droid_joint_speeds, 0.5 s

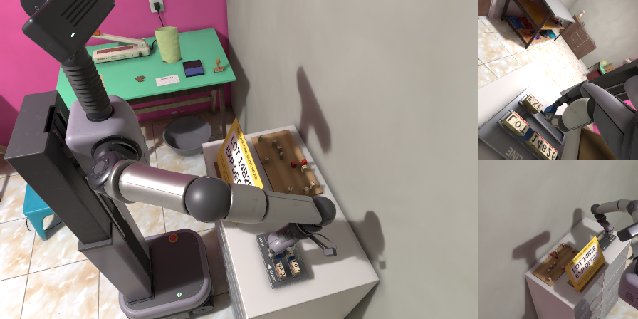R joints 120 41 21 72 135 94 2, 434 -353 72, 0 0 -100, -100 -2 0, 5, tips 14 26 104, 13 50 105, 6 38 52, -8 36 46. Torso joints 814. Base. Camera 264 -672 899, 14 63 -76, 97 -23 -2

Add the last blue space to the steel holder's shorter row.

[-0.12, -0.01, 0.02, -0.07, 0.03, -0.04, 0.00, 1.00, 0.000, 0.000, 0.000, 0.000, 0.000, 0.000, 0.000, 0.000, 0.000, 0.000, 0.000, 0.000, 0.000, 0.000, 0.000, 0.000]
